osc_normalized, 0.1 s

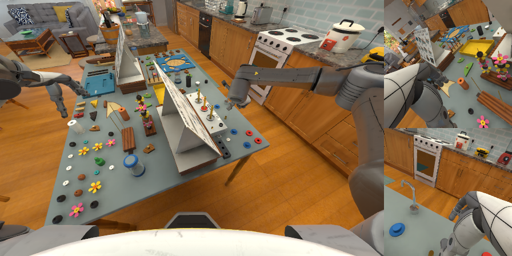R 704 -245 99, 28 15 -95, 48 -88 0, 27, tips 15 21 122, 16 81 124, 7 47 80, -11 43 71. L 514 437 282, 0 0 -100, -100 0 0, 104, tips 9 10 133, 25 -112 135, 7 -113 135, -11 -113 131. Base. Head 0 50. Camera 132 1 594, 64 0 -77, 0 -100 0

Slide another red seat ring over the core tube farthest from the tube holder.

[-0.125, -0.070, -0.018, -0.002, 0.000, -0.184, 0.48, 0.000, 0.000, 0.000, 0.000, 0.000, 0.000, 0.000, 0.000, 0.000, 0.000, 0.000, 0.000, 0.000, 0.000, 0.000, 0.000, 0.000, 0.000, -1.00, 0.000, 0.000, 0.000, 0.000, 0.000, 0.000, 0.000, 0.000, 0.000, 0.000, 0.000, 0.000, 0.000, 0.000, 0.000, 0.000, 0.000]
